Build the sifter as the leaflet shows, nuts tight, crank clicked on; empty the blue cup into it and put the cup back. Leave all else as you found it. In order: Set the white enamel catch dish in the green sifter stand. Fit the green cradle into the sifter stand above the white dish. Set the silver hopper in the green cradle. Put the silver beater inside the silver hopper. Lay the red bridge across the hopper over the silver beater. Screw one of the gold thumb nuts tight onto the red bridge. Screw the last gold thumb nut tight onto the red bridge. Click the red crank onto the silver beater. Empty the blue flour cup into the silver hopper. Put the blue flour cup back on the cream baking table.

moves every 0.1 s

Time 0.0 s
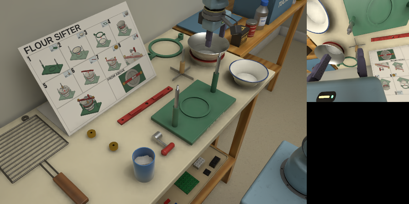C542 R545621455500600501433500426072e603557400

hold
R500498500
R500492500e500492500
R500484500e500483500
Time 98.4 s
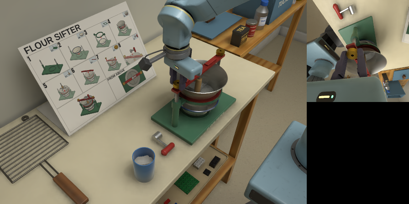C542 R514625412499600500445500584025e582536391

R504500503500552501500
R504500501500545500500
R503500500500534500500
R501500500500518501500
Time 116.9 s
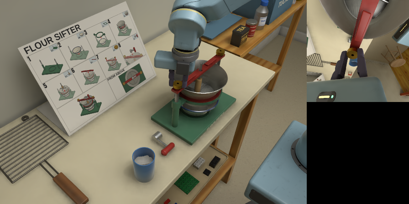C542 R519625409499600500595501469025e590536406

R496500494500552500500
R494500495499553500500
R493500496499552500500
R493500497500553500500
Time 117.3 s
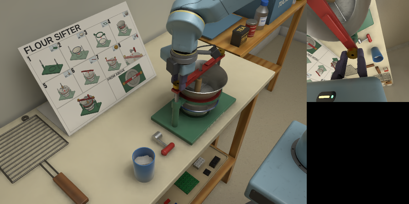C542 R517626407499600500545501411025e588535401

R492500498500553500500
R492500499499553500500
R492500501499553500500
R492500502499554500500e494502497
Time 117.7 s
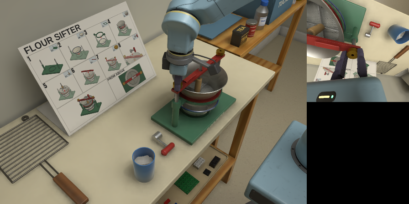C542 R515626407499600500467500406025e586535397

R492500503500554500500e494502498
R493500505500555500500
R494500506500554501500
R495500506500553501500
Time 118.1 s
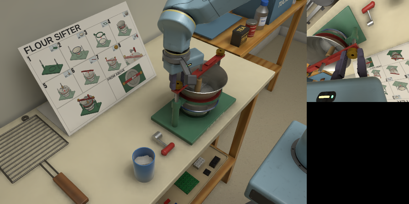C542 R513626408499600500409499459025e584536396

R497500506500548500500
R498500505500539500500
R498500504500524501500
R499500502500510501500
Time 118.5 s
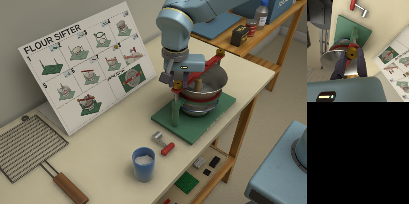C542 R513626410499600500401499511026e583536394

hold
hold
R499500500500502500514
hold
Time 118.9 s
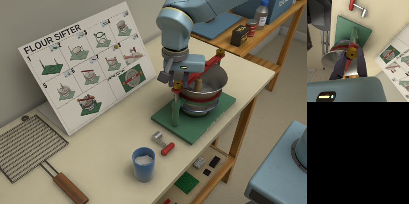C542 R512626410499600500401499514031e583536394

hold
hold
hold
hold
R498491500
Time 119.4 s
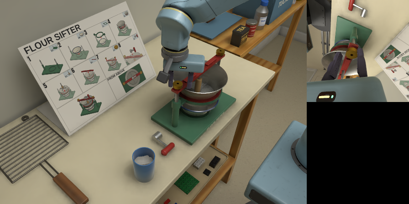C542 R512625410499600500401499515040e582536394

R496482499500501500497
R497476494502504499500
R498478488505508497500
R498500478510514495500
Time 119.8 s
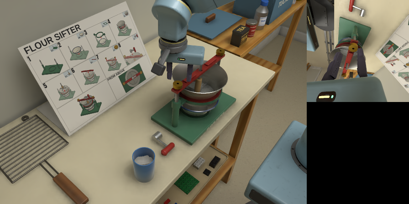C542 R511616406502600506403501524040e584535391

R495527472514520494500
R486541476516522494500
R478543485518523494500
R473542495517521496500
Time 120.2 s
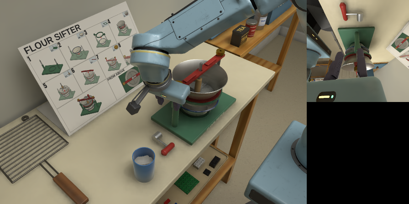C542 R504634398517595526416500554037e568542383

R472542502515517498500
R479544504511512498500
R487543503506507499500
R494533502502503500500
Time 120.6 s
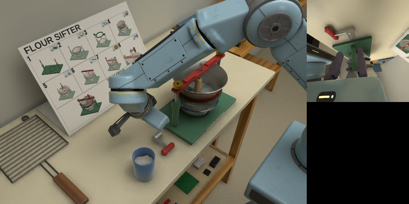C542 R496652399525590535426494567037e550557377

R498523501
R500512500500500500500
hold
hold
hold
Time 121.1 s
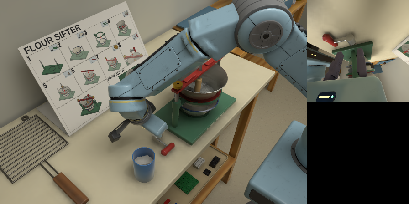C542 R495656399525590535426494567037e547560377

R502507503
R505515506
R508522509
R509524509e493508507
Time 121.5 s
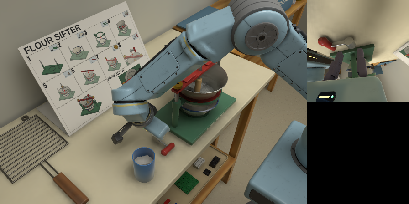C542 R498662401525590535426494567037e545562378

R508521507e494507507
R507515504500500499463
R505507500
R502503499500500500500
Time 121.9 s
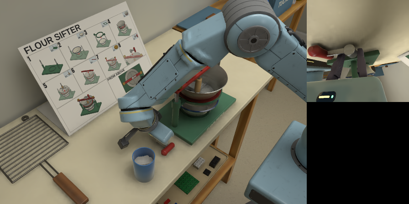C542 R501669403526590535426495567027e544564379

hold
R500500500
hold
hold
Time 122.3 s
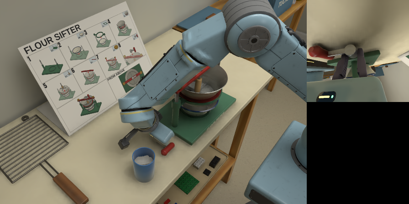C542 R501669403525590535426495567022e544564379

hold
hold
R500491500
R500481500
R500469500
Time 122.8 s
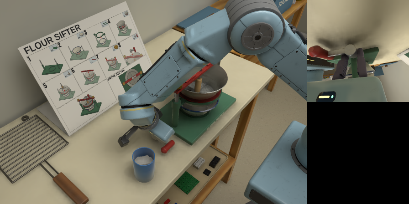C542 R501665403525590535426494567022e545562379

R500458500
R501452499
R501450499
R500448500
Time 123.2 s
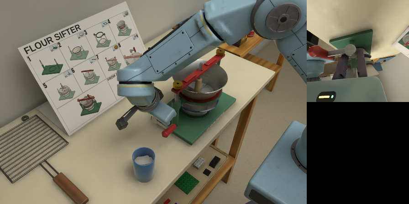C542 R501645403525590535426494567022e555552379

R501448501499500500500
R503453503494497501500
R506460507489494502500
R510470510485492502500
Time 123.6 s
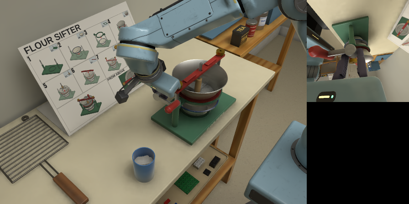C542 R502624404522593529423498563022e565544381

R512481511482490503500
R512489511480489503500
R512492511480489503500
R512496511480489503500
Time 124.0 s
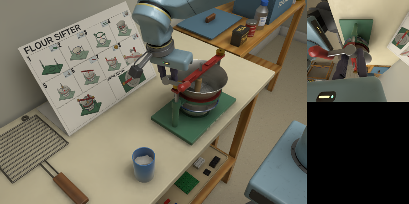C542 R508618409514599505414510549022e575539390

R513496511479489504500
R513496512479489504500
R512497511480489503500
R513497511480489503500
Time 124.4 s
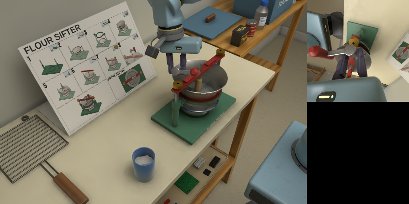C542 R513616414510597477406517530022e580538399

R514496511480489503500
R514496511480489503500
R513496512479489503500
R513495512480489503500
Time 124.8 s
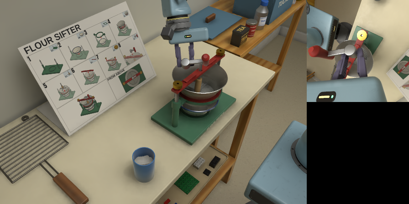C542 R520615418511586450402517509022e581540409

R514495512480489504500
R514495512480489504500
R514495512480489503500
R514494512480488503500
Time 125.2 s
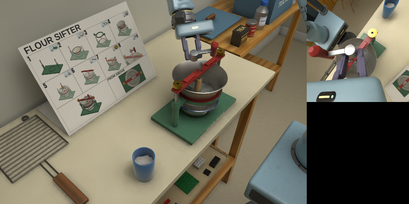C542 R526612424516569429401511488022e581545421

R515495513480489503500e503517534
R513502512482490503500e503519533
R511510510485492503500
R506515505491495501500
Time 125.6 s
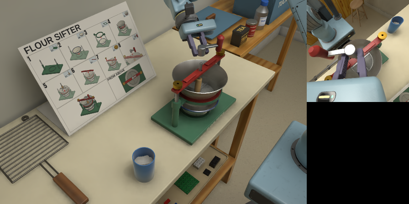C542 R532613429525549417404500472022e582553434

R502516501
R500510499
hold
hold
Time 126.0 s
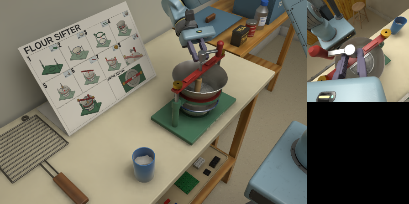C542 R532617429526547416405499470022e581555437

hold
R500505500501500500500
R501509499
R501511499
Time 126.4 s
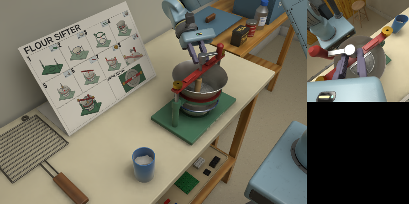C542 R533620429526547416405499470022e580555437

R500511500
R499511500501500499500
R500509500
R500505500500500500500
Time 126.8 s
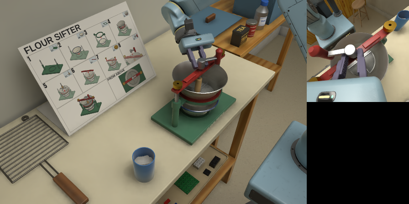C542 R533624429527548416405500470022e579557437

hold
hold
R500501500500500500510
R500501500500500500508
hold
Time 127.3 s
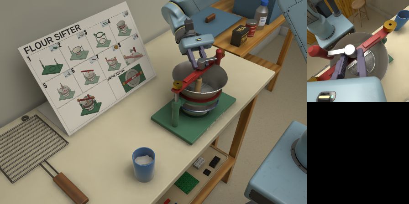C542 R532624429527548416405500470029e579557437

hold
R499497503
R496494509
R496489510
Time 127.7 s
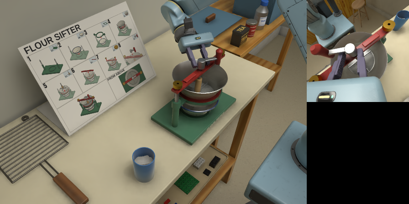C542 R532623430527548416405500470031e579558438

R499483506499500500500
R503480500499500500469
R508484495
R510492493
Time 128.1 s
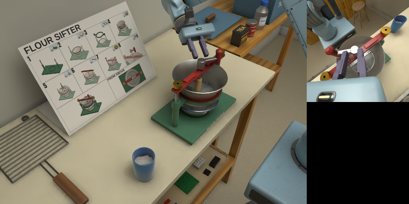C542 R533616431527547416405500470017e582555437

R508501495
R504508498
R502511499
R501512500
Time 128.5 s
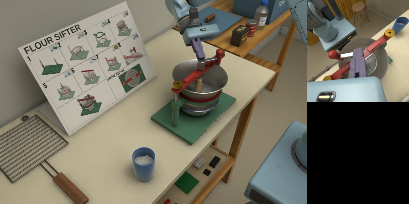C542 R535616429526546415405500470000e583554436

R501512500
R501507500
R501500500502499500500
R499496501502499500525
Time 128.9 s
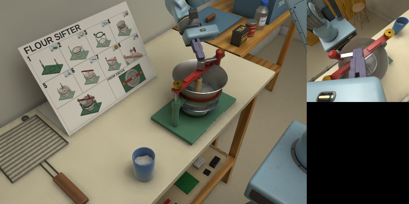C542 R535616430526546415405500470000e583554437

R494495502
R490500505
R489511508
R493517506
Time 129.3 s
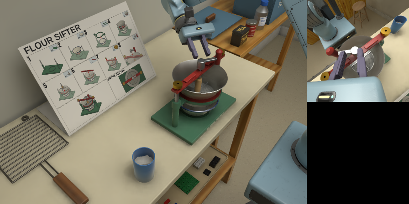C542 R532617432527547416405500469031e580557438

R497518500
R502515493
R504510489
R504506491
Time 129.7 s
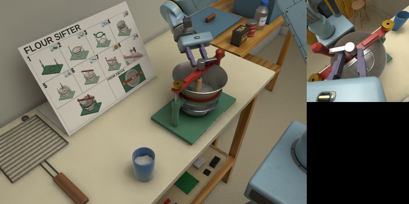C542 R532624430527547416405500470031e578558438

R503503496
hold
hold
R500500500500500500469
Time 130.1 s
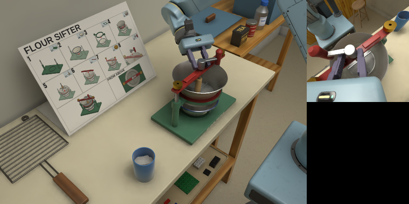C542 R532624428527547416405500470031e579557438

hold
hold
hold
hold
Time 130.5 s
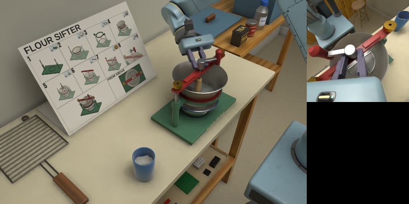C542 R532624428527547416405500470023e579557438

hold
R500499500
R500498500
R500496501
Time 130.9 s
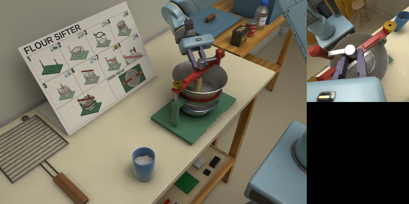C542 R532624428527547416405500470022e579557437

R500495501
R500495500
hold
hold
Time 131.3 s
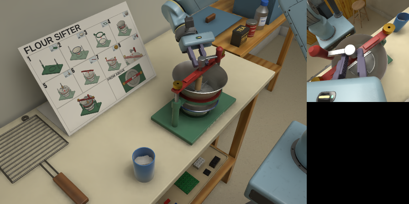C542 R533622428527547416405500470022e579557437

hold
R500503500
R500505500
R500505500
R500503500
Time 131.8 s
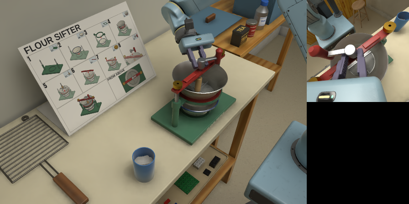C542 R533624428527547416405500470022e579557437

R500502500
R500501500500500500510
R500500500500500500508
hold
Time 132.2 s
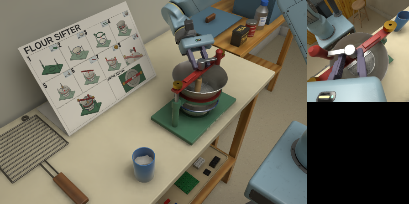C542 R532624428527547416405500470031e579557438

hold
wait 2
R497497506
R493491512
R492479516
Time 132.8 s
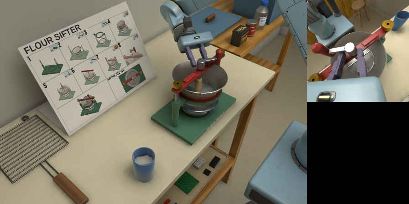C542 R531622431527547416405500470031e578559439

R493467512
R492461500499500500500
R488464486499499500540
R482482472499498499540
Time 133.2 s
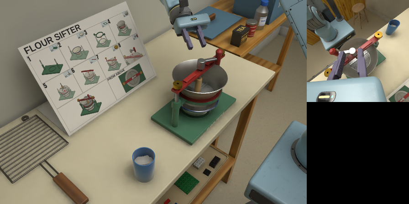C542 R527608432527547416405500469033e580557438

R476500462498497499539
R472509458497497499500
R472511458498498499500
R473511458498498499500
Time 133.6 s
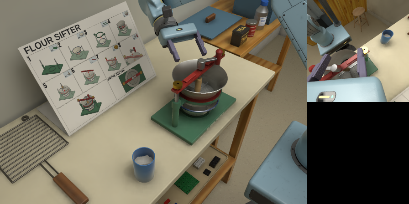C542 R516609415531544416406500465072e570558431

R473511458498498500500
R473510459499498500500
R473511459499498499500
R473511458498497499500
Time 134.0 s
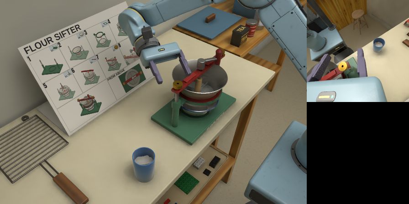C542 R503614397535541416408500462072e558562423

R473511458498497500500
R473510459498498500500
R473511458498498499500
R474516460499498499500
